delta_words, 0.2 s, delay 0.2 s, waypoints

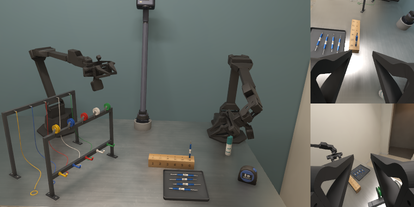R -173 276 1094, 70 7 -71, -71 7 -70, 33. L 262 507 1037, -73 66 16, 10 -12 99, 40. Camera 671, 1 34 94, 100 -3 0

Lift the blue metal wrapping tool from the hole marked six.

R right 97 down 62 away 6 tipaway 7 cw 2 tipleft 12 L left 27 down 26 near 20 tipnear 1 cw 12 tipleft 3 open 1
